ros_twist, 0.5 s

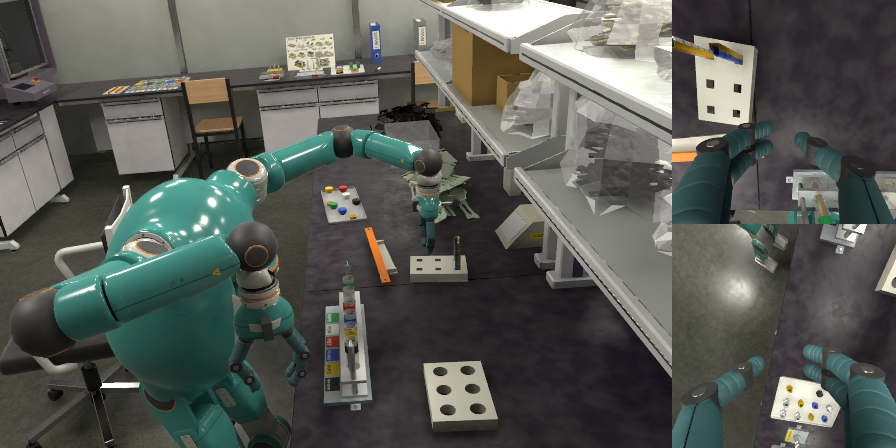R 360 -398 1100, 0 0 -100, 85 53 0, 42, tips 0 -30 146, 12 29 146, -12 29 147. L 497 357 964, -1 0 -100, 26 -97 0, 23, tips 0 20 145, 12 -19 147, -12 -19 147. Base. Camera 713 -1073 1702, -29 86 -42, 96 28 -8

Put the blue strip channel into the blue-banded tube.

right_twist: {linear: {x: 0.000, y: 0.000, z: 0.000}, angular: {x: 0.00, y: 0.00, z: 0.00}}
right_gripper: {position: 0.042}
right_thumb: {thumb_x: 0.000, thumb_y: 0.000, thumb_z: 0.000}
right_index: {index_x: 0.000, index_y: 0.000, index_z: 0.000}
right_middle: {middle_x: 0.000, middle_y: 0.000, middle_z: 0.000}
left_twist: {linear: {x: 0.111, y: 0.184, z: -0.033}, angular: {x: 0.00, y: -0.01, z: 0.08}}
left_gripper: {position: 0.023}
left_thumb: {thumb_x: 0.000, thumb_y: 0.000, thumb_z: 0.000}
left_index: {index_x: 0.000, index_y: 0.000, index_z: 0.000}
left_middle: {middle_x: 0.000, middle_y: 0.000, middle_z: 0.000}
cmd_vel: {linear: {x: 0.000, y: 0.000}, angular: {z: 0.000}}
